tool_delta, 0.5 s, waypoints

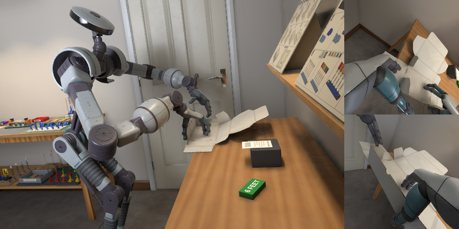R 67 473 1469, -1 100 4, 94 0 33, 99, tips 21 -2 153, 30 118 155, 6 117 153. L 129 390 1746, -27 37 -89, -74 -67 -5, 119, tips 21 14 152, 30 -130 153, 6 -131 155. Base. Camera 495, -3 23 97, 99 13 0

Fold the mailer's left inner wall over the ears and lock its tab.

R499498513506502500499t500501500i500500500m500500502 L493474463511501542500t500500500i500500500m500500500 B500500500
